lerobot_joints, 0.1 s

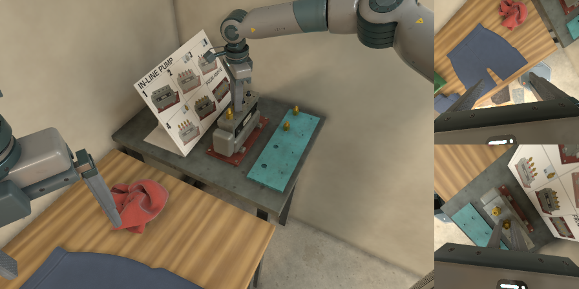R joints 103 6 -123 52 -59 75 142, 772 -70 169, 0 0 -100, 97 -24 0, 21. L joints -2 122 17 118 125 -87 33, 411 437 394, 0 0 -100, 0 -100 0, 128. Torso joints 743. Base. Camera 150 325 752, 62 -31 -72, -50 -87 -5
{"right_j1.pos": 103.4, "right_j2.pos": 5.8, "right_j3.pos": -122.7, "right_j4.pos": 52.2, "right_j5.pos": -59.2, "right_j6.pos": 74.7, "right_j7.pos": 142.4, "right_grip.pos": 17, "left_j1.pos": -1.8, "left_j2.pos": 122.4, "left_j3.pos": 17.5, "left_j4.pos": 118.4, "left_j5.pos": 125.3, "left_j6.pos": -86.6, "left_j7.pos": 33.0, "left_grip.pos": 100, "t1.pos": 743.3, "forward.pos": 0.0, "left.pos": 0.0, "turn_left.pos": 0.0}

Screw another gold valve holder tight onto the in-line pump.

{"right_j1.pos": 104.0, "right_j2.pos": 5.5, "right_j3.pos": -124.4, "right_j4.pos": 52.3, "right_j5.pos": -57.6, "right_j6.pos": 74.0, "right_j7.pos": 157.5, "right_grip.pos": 0, "left_j1.pos": -1.8, "left_j2.pos": 122.4, "left_j3.pos": 17.5, "left_j4.pos": 118.4, "left_j5.pos": 125.3, "left_j6.pos": -86.6, "left_j7.pos": 33.0, "left_grip.pos": 100, "t1.pos": 743.2, "forward.pos": 0.1, "left.pos": -0.1, "turn_left.pos": 0.0}
